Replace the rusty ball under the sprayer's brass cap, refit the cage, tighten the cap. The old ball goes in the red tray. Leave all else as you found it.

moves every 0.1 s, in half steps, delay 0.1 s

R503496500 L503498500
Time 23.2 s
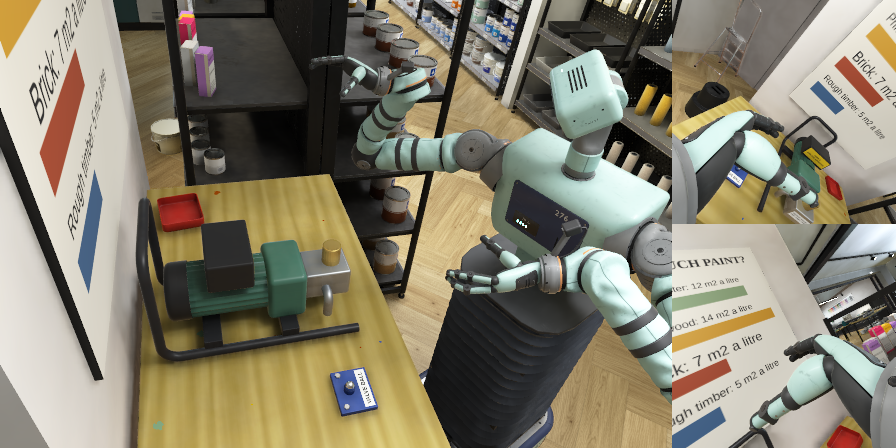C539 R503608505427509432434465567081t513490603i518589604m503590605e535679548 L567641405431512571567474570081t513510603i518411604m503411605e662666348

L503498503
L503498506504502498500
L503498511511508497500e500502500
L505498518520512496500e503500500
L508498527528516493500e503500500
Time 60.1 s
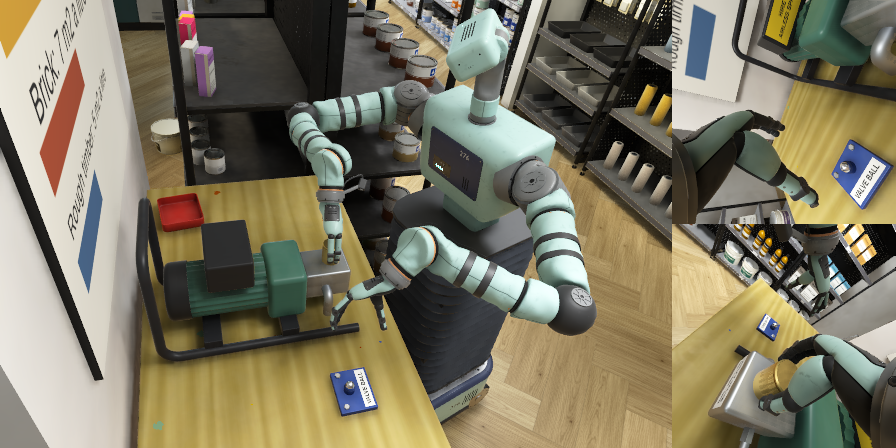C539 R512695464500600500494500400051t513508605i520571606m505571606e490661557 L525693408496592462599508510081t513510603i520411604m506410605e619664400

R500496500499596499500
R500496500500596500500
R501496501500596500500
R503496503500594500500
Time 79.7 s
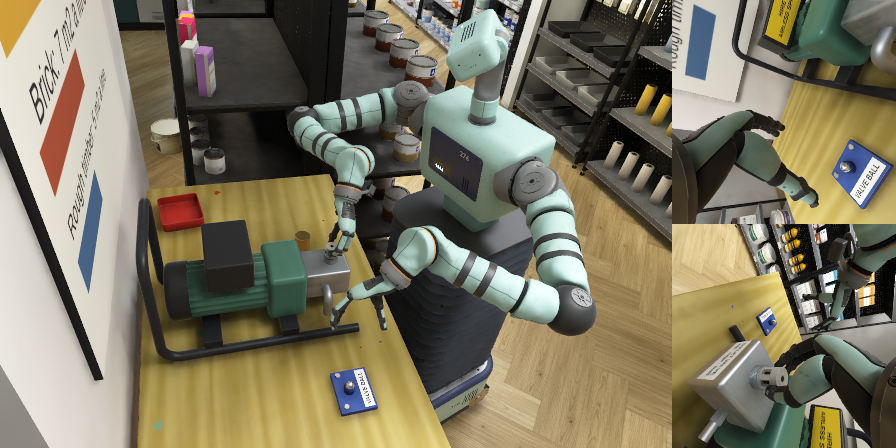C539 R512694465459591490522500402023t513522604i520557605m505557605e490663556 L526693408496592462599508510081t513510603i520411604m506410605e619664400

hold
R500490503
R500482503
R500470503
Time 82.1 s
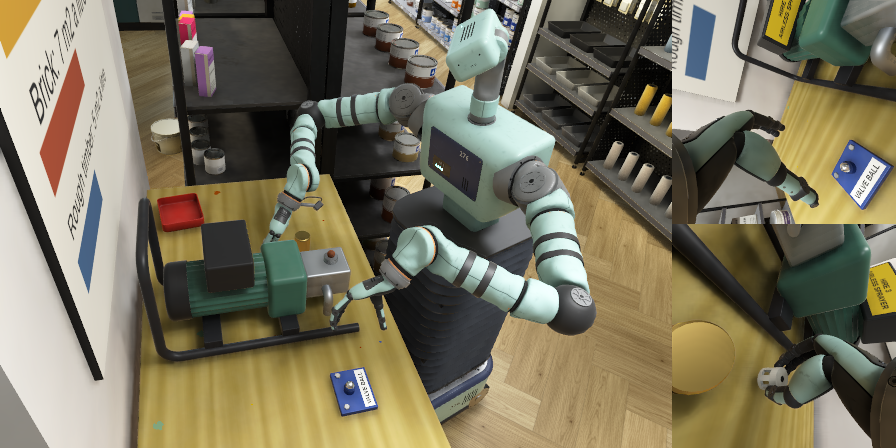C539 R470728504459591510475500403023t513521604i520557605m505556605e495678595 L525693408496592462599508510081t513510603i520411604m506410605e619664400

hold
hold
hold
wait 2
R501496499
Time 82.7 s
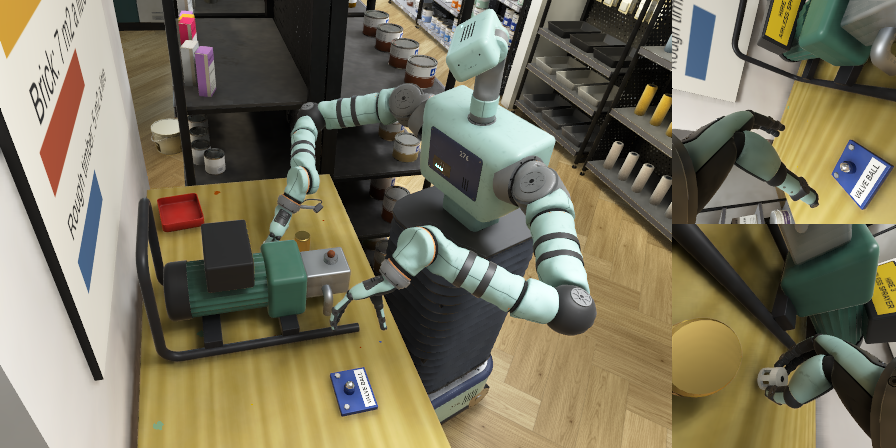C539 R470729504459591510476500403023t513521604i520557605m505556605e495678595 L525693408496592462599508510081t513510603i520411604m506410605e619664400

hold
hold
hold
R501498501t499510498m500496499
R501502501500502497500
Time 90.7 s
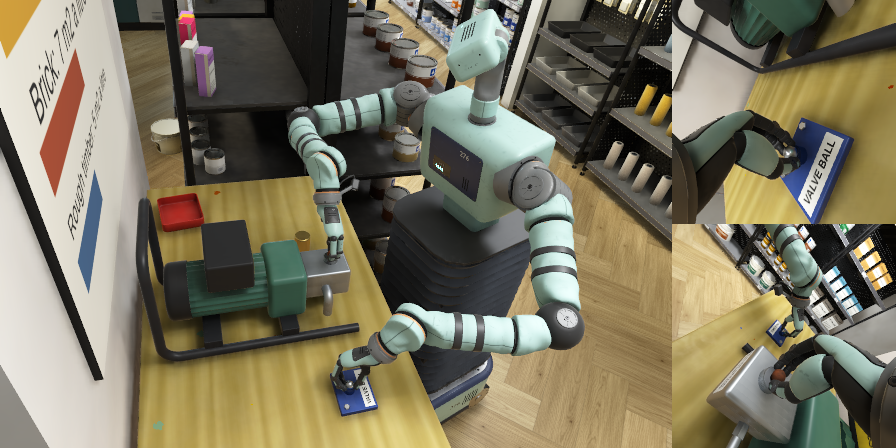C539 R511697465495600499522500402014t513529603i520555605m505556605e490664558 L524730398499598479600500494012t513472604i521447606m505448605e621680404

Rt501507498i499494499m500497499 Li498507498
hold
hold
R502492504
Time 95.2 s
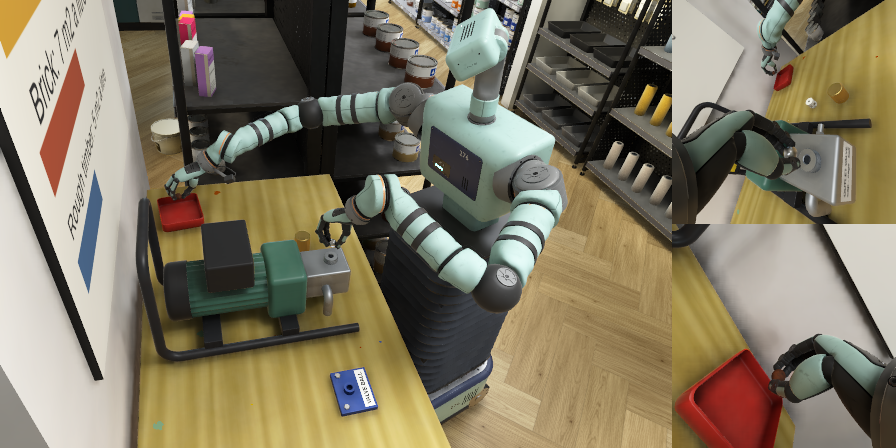C539 R404717536466594502416471454013t513529604i520554605m505555604e493674595 L512690465496600492590500457012t513473604i520448605m505449605e588663410

R494516503 L501510499
R490530505500502500500 L503516500
R489540506 L504522498
R492542503 L504520498
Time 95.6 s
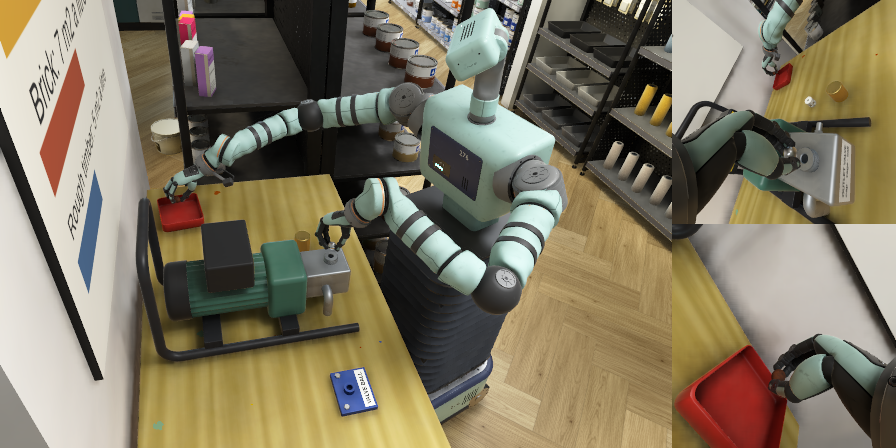C539 R402720537466594502416471454013t513529604i520554605m505555604e493676593 L512692465496600492590500457012t513473604i520448605m505449605e588664410

R494540503 L503518500e500522506
R500532503 L503512500
R504524501 L503506500500498500500t500492498i499504499m500504498
R503516500 Lt500497500i500501500m500501500
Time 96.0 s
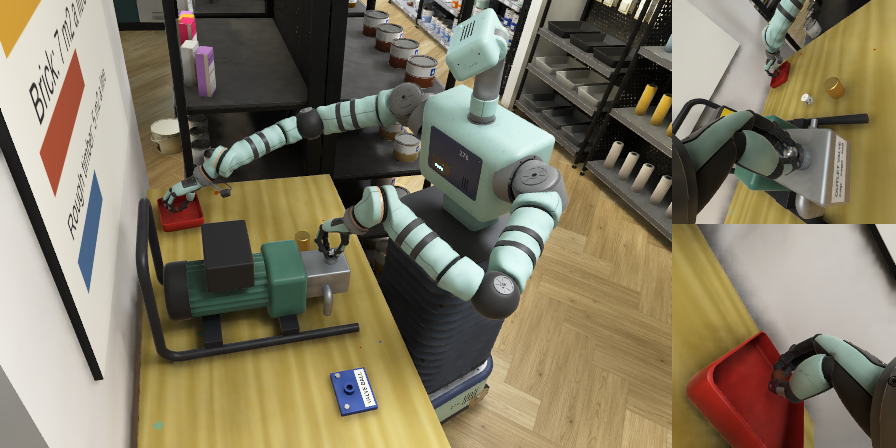C539 R400731537466594502416471455013t513529604i520554605m505555604e494680588 L512697464496600492590500457012t513473604i520448605m505449605e589668410

R503508500t501506498i499495499m500498500 Lt500501500i500499500m500499500
Rt500502500i500498500m500499500 Li500498500m500499500
R503494500t500499500i500501500m500501500 Lt500501499i500497500m500498500
R503492500t500499500i500501500 Lt500502499i500496500m500497500
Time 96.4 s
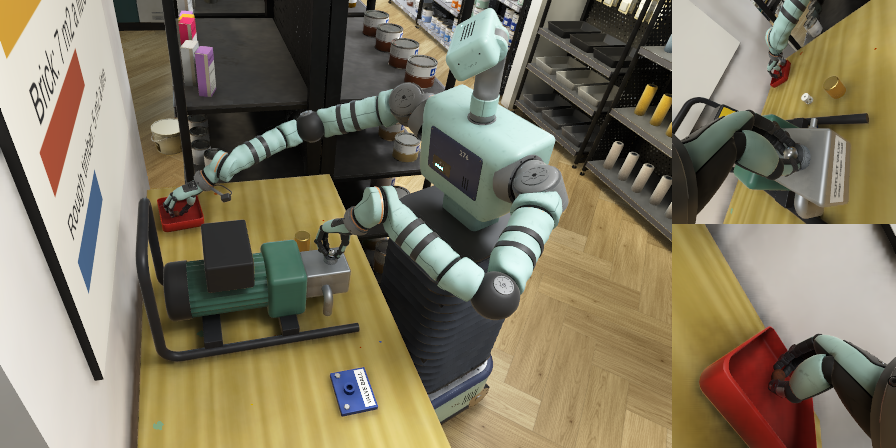C539 R400734538466594502416471455014t513529604i520554606m505555605e494681587 L512697465496600493591500458015t512475605i520448605m505448605e589668410

R503492500t500498500i500502500m500502500 Lt500505500i500493500m500494500
Rt500498500i500503500m500503500 Lt500507500i500490500m500492500
Rt500497500i500504500m500504500
R506494500t500495500i500502500m500502500 Li500497500
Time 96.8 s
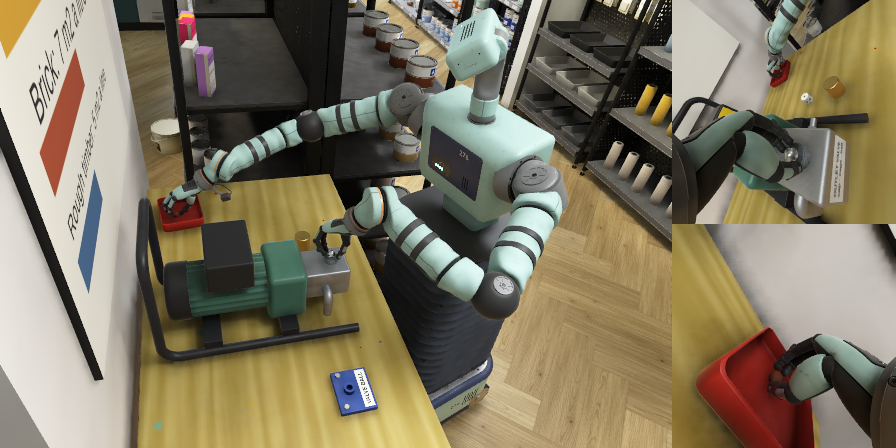C539 R400733538466594502416471455018t513527604i520557606m505558605e494681587 L512697465497600493591500458025t512479604i520441605m505442605e589669410

Rt500495500 Li500501500
Rt500496500
hold
R503490500t500498501 L503490500
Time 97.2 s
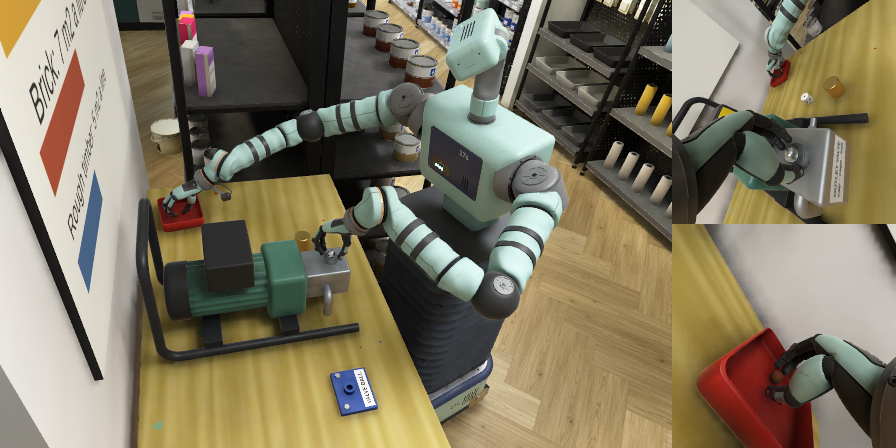C539 R400733538466594502416471455026t513521604i520559606m505560605e494681587 L512697465497600492591500458031t512482604i520438605m505439605e589669410

R503482500m500500501 L503482500
R504468498t500499500 L503470500
R506456500 L503460497t501501500i500499500m500499500
R506448500 L505458488499498501500
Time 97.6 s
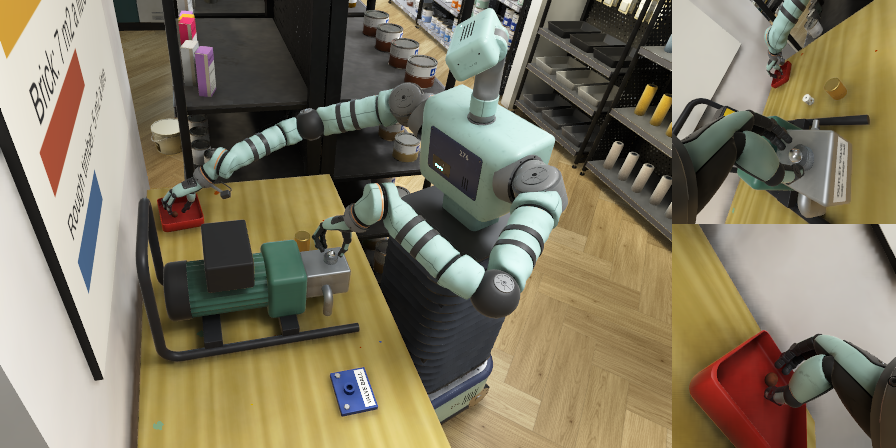C539 R400730537466594502416471455028t512520605i520559606m505560605e494680588 L512694465497600492591500458031t512483604i520439605m505439605e588666410

R511446497500498500500t500499500i500501500 L509462478496494502500t500502500i500498500m500498500
R526454489503494500500e497476521 L513476455492488503500
R542466481506488500500t500498500i500502500m500501500 L519492434490482505500t500503500i500497500m500497500
R562480470508482500500 L526504415489476506500
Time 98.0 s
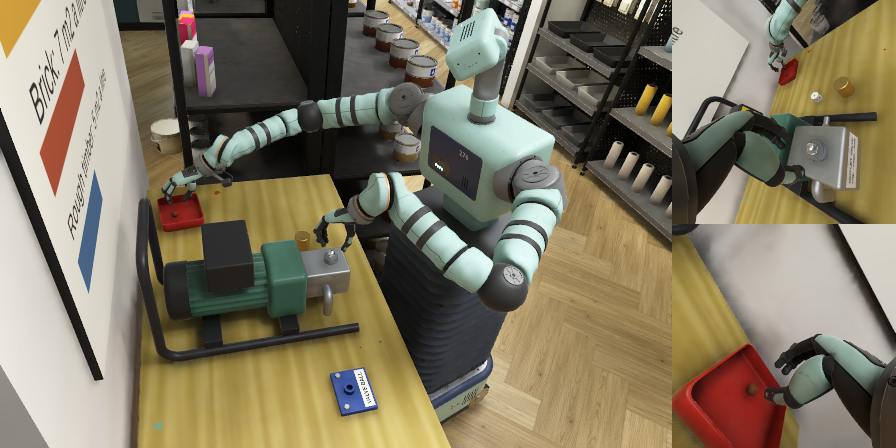C539 R402719536466594503417471453028t512519604i520560606m505560606e493675593 L513687459496599489593500462034t513484604i520437605m505437605e591660408

R580490462513476501500t500498500i500502500m500502500 L527512405486474506500t500503500i500498500m500497500
R590498457513474501500m500502500 L526516402485474508500t500503500i500498500
R593502457514472499500t500498500i500502500m500502500 L526516402485472508500t500503500i500498500m500498500
R594504456514472499500m500502500 L525516401485472508500t500503500i500497500m500497500
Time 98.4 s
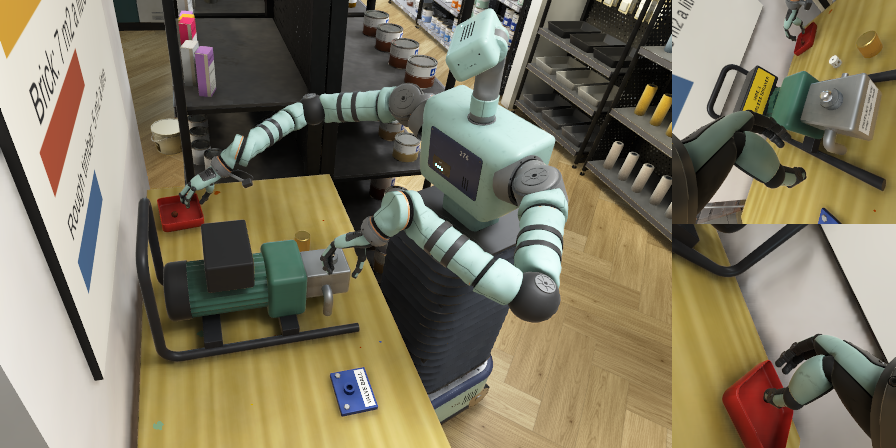C539 R418717529465593505426475438032t512517604i520562606m505562606e495674601 L518690439494597478598502480040t512487604i520434605m505434605e604660402

R594504456514472499500t500498500i500502500 L524516403485474505500
R594504456514472499500t501498500i500502500m500502500 L523516413485476505500t500503500i500497500m500497500
R594504456514472499500 L522512425487478505500
R594504456514472499500t500497500i500502500m500503500 L514508446492484503500i500498500
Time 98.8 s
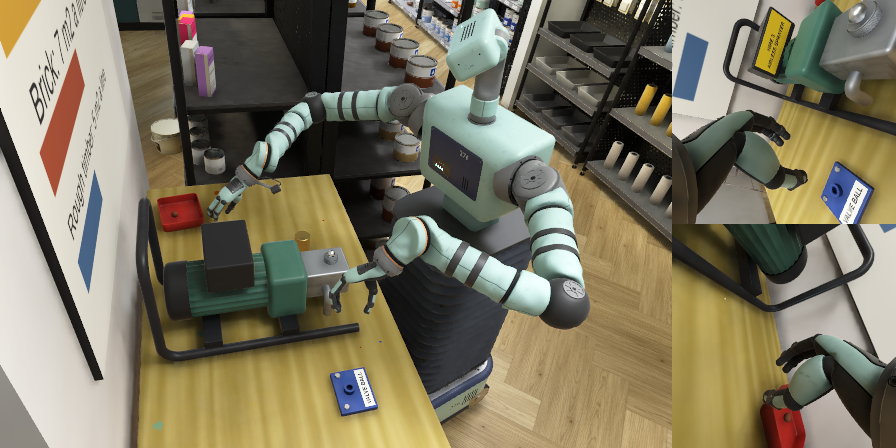C539 R436718521463593507439482423036t512515604i520563606m505563606e496674603 L523693419495595468600505498046t512490604i520432605m505431605e616660400

R594504456513472498500t500498500 L508504467494490503500
R594504456513472498500t500497500i500503500m500502500e492502476 L505500486
R593502457514472499500
R583502462511476499500t500498500m500502500
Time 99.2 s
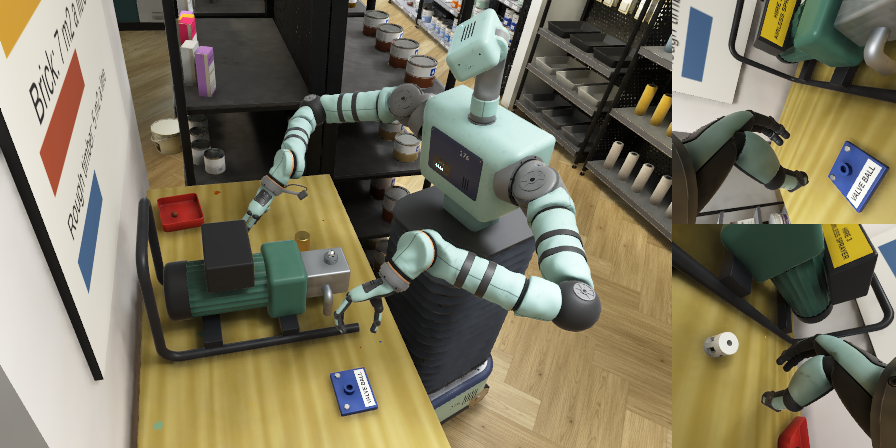C539 R459720510461592509459491409041t513513604i521566606m505567606e495675600 L525695408496593462599508508049t512492604i520430605m505430605e619661399

R571502467508480500500t500498500i499502500
R550500478508486500500
R531500487506490500500i500501500
R517498494
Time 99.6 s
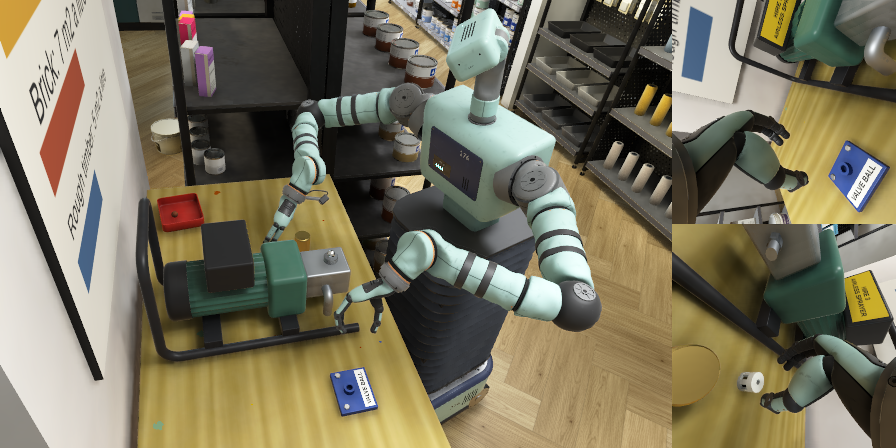C539 R474721503459591510473499404046t513510604i520568606m505568606e494677595 L525695408496593462599508508049t512492604i520430605m505430605e619661399

hold
hold
hold
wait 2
R499498501 L502496504
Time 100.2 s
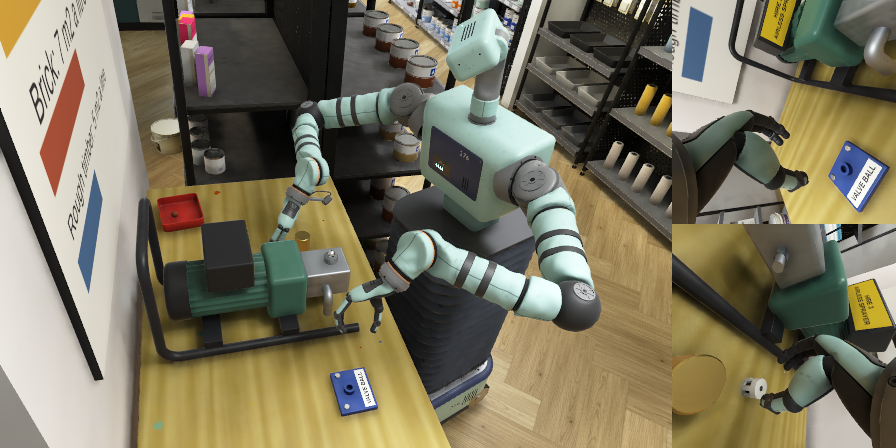C539 R476721502459591510476500403046t513510604i520569606m505568606e494677594 L525695408496593462599508508049t512492604i520430605m505430605e619661399

hold
R500498503
hold
hold
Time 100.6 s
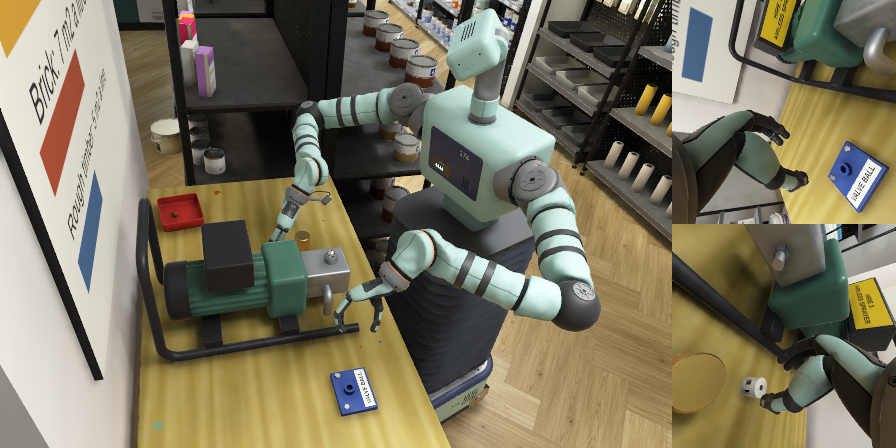C539 R475721502459591510475500403046t513510604i520569606m505568606e494677594 L525695409496593462599508508049t512492604i520430605m505430605e619661399

R500500503i500499500
R497506503t500501500i500500499m500499500
R496516504t500505500i500498500m500497499
R492522506t500502500i500498500
R489528506t500503500
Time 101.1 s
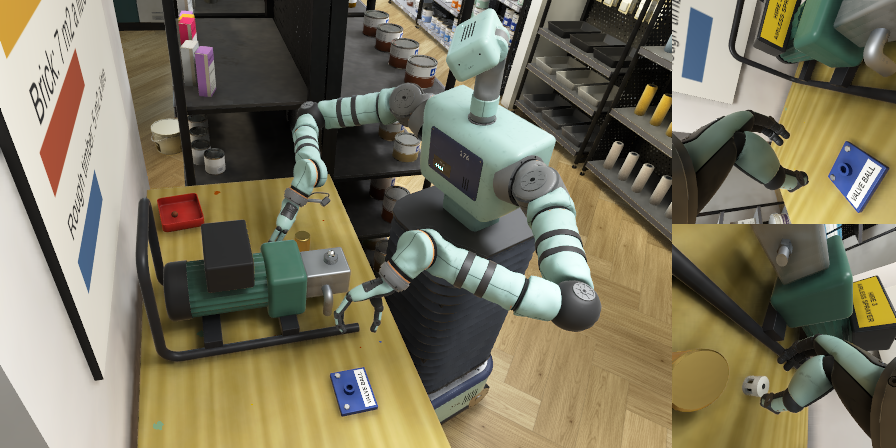C539 R475723502459591510476500403044t513511604i520568605m505567605e494678594 L525695409496593462599508508049t512492604i520430605m505430605e619661399

R488530508t500507499i500496499m500496499
R489524506t500502500i500499500m500499500
R493518505t500505499i500497500m500498500
R494512503t500497501i500500501m500501501
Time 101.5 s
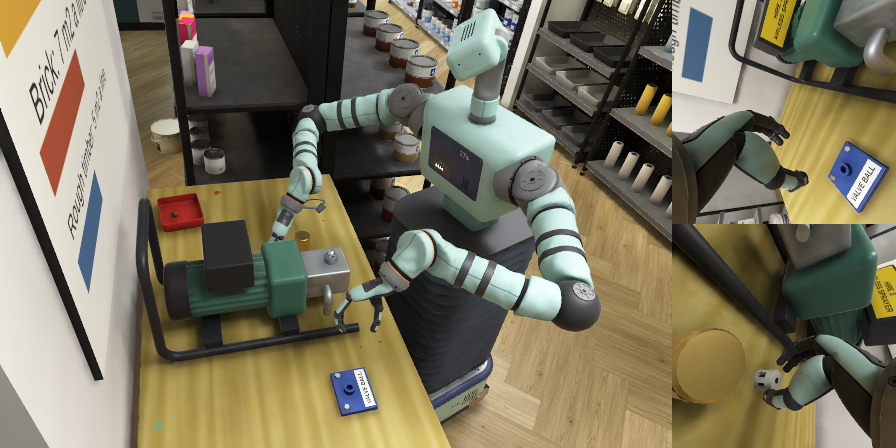C539 R472730504459591510475500403035t513517604i520565605m505564604e496681595 L525695409496593462599508508049t512492604i520430605m505430605e619661399

R499506501t500497500
R500502500i500501500
Rt500499500
R501496501
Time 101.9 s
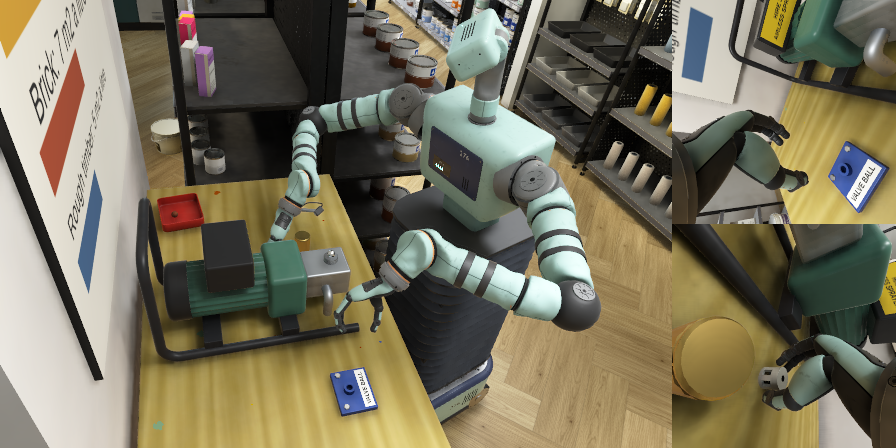C539 R471732504459591510476500403037t513515604i520565606m505564605e496682595 L525695409496593462599508508049t512492604i520430605m505430605e619661399

Rt500503500i500497500m500497500
Rt500505500i500495500m500495500
Rt500505500i500495500m500495500
Rt500504500i500494500m500495500
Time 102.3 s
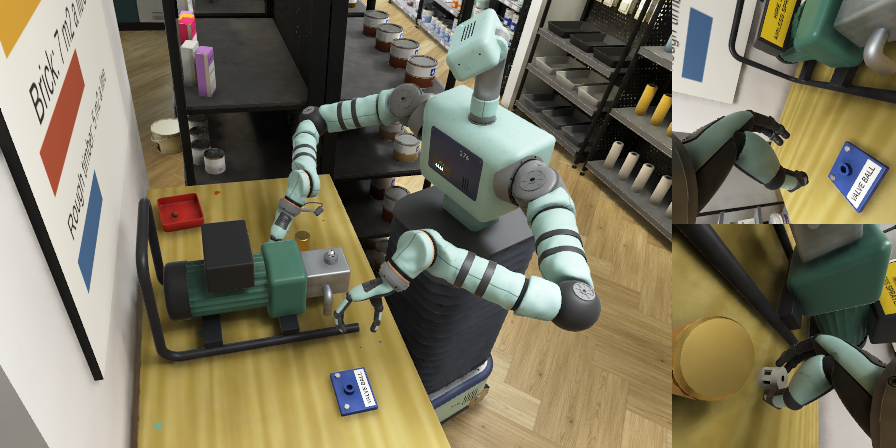C539 R471732504459591510476500403033t513516604i520562605m505562605e496682595 L525695409496593462599508508049t512492604i520430605m505430605e619661399

Rt500504500i500495500m500495500
Rt500504500i500494500m500495500
Rt500499500i500496500m500499500
Rt500504499i499498499m500498499
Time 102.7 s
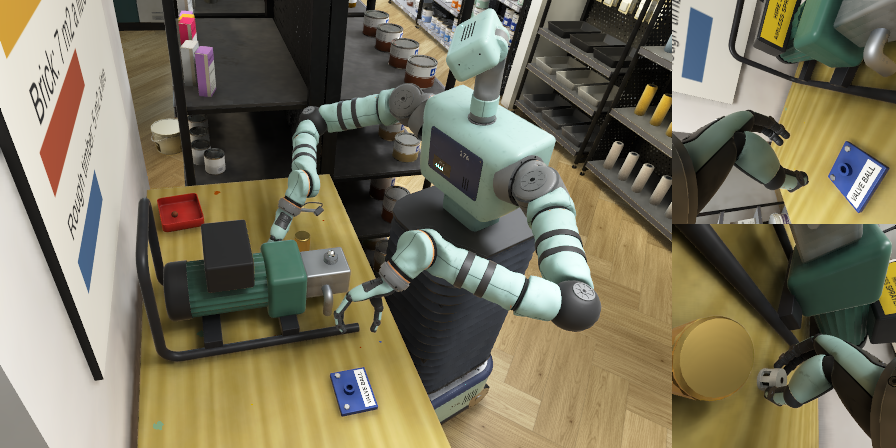C539 R471732504459591510476500403025t513519605i520556606m505557606e496682595 L525695409496593462599508508049t512492604i520430605m505430605e619661399

Rt501509498i499497499m500497498
Rt501511498
Rm500496499
Rt501510498i500495499m500495499
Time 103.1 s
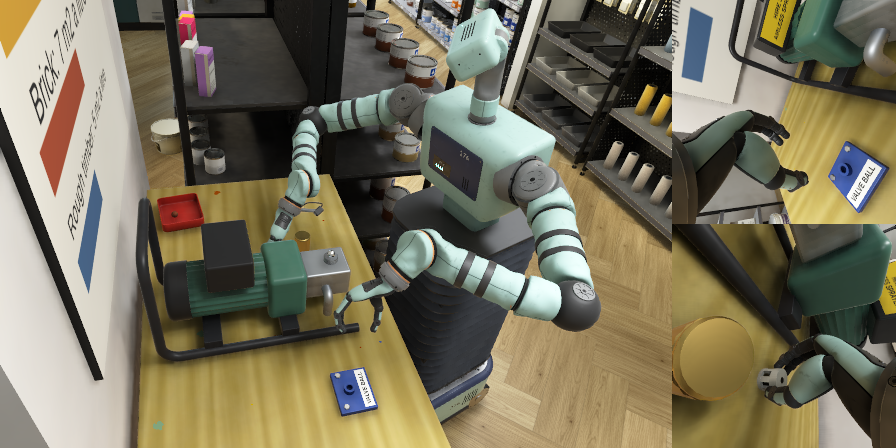C539 R471732504459591510476500403023t513521604i520556606m506557605e496682595 L525695409496593462599508508049t512492604i520430605m505430605e619661399

hold
hold
R501490501
R501480501
R506466497t501508499i499496499
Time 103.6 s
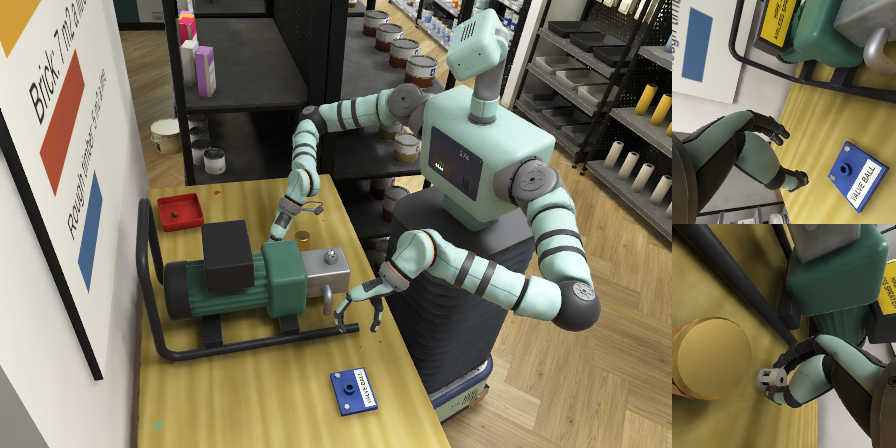C539 R471731504459591510476500403023t513521604i521555606m506556605e496681595 L525695409496593462599508508049t512492604i520430605m505430605e619661399

R512452492500496500500
R520436483500492500500m499496498
R527424476500488500500t500508498
R537418469500486500500
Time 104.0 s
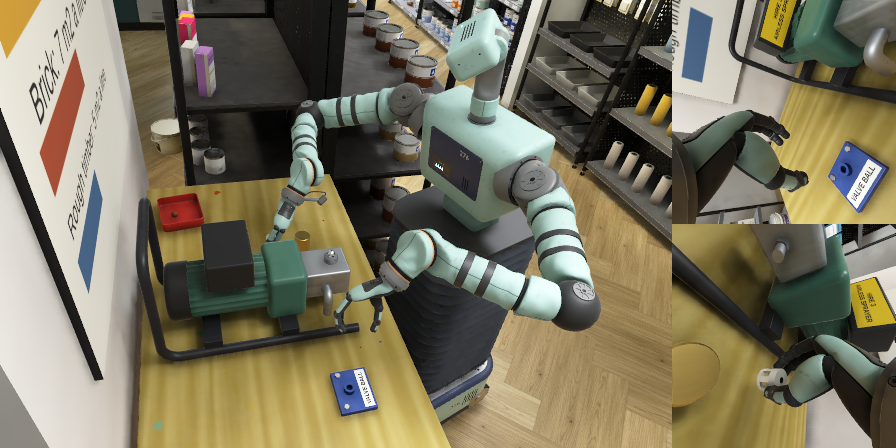C539 R474720501458591508480499402023t513520605i520555606m505556605e494677594 L525695409496593462599508508049t512492604i520430605m505430605e619661399

R541416464500484500500
R543414461500482500500
R545416462501482499500
R545420462501482499500
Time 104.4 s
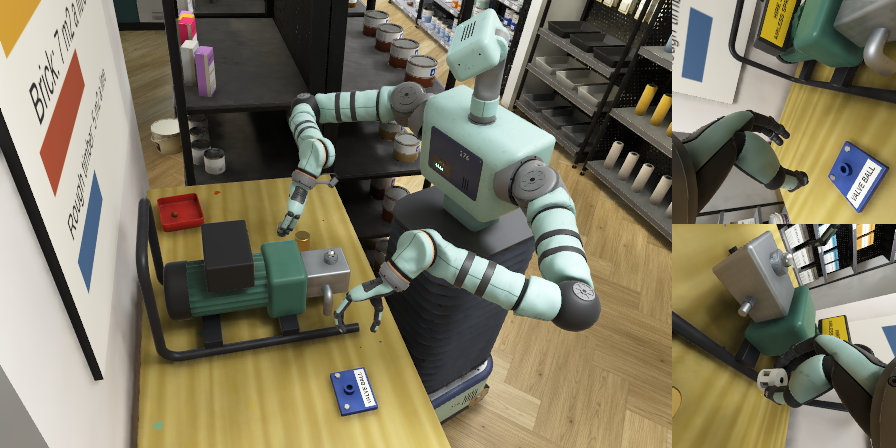C539 R483701492458591503492500400023t513520605i520555606m505556605e490668588 L525695409496593462599508508049t512492604i520430605m505430605e619661399

R548426459500482500500
R553444454499482499500
R558462448499482499500
R565480440500482500500
